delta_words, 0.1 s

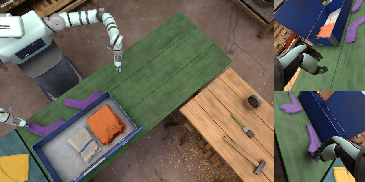R -688 1397 218, 7 100 -3, 92 -8 -40, 0, tips 12 32 105, 17 41 105, 3 39 106. L -100 1278 580, 0 100 0, -14 0 99, 28, tips 13 -19 104, 18 -60 106, 4 -60 106. Base. Camera 1470, 2 95 31, 100 -2 0

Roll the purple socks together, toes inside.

R right 2 up 11 near 1 ccw 1t503524489i499485493m501493496 L open 1t500500500i500500500 B500500500
